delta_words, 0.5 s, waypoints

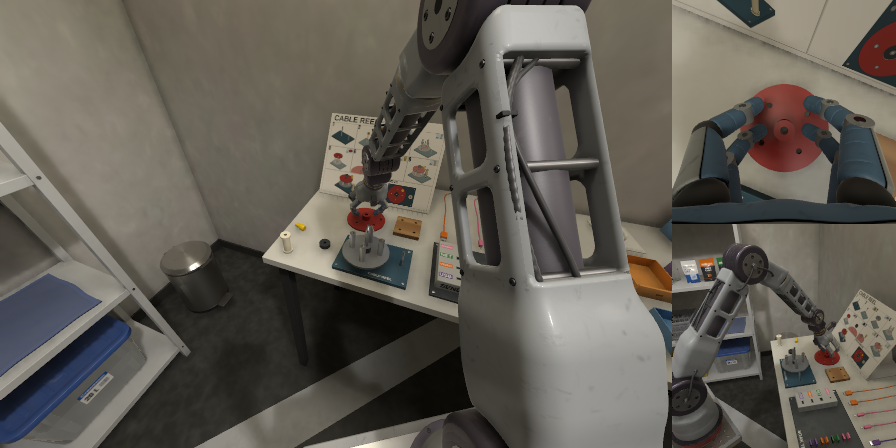R 103 472 676, -2 89 45, 100 0 5, 43, tips 18 -29 146, 18 30 146, -18 29 146, -18 -29 147. Base. Head -10 39. Camera 514, 0 63 78, 100 0 0

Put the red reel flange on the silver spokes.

R down 10 tipaway 0 close 1t500500500i500500500m500500500r500500500 B500500500
